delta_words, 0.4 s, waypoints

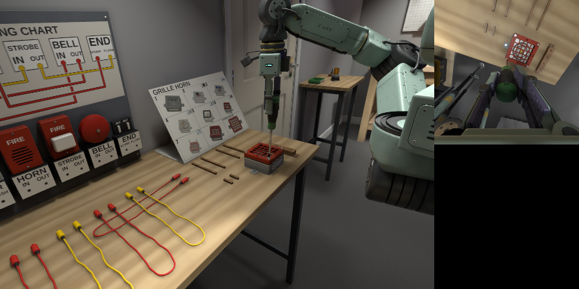R 143 212 678, 0 100 0, 37 0 93, 31. Base. Camera 449, -3 44 90, 100 6 0

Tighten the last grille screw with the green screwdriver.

R right 1 up 1 near 2 ccw 55 close 9
